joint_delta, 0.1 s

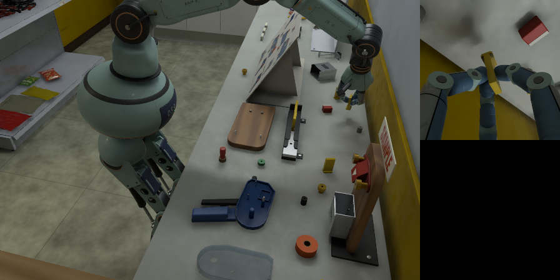R joints -5 58 56 22 56 -125, 663 138 68, 7 33 -94, -47 84 26, 3, tips 0 -9 144, 10 8 146, -7 0 143. Torso joints 280. Base. Camera 463 -983 704, -20 76 -62, 97 25 0

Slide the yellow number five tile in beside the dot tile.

R502449541483502570508t500516491i476483481m521492485 B500500500
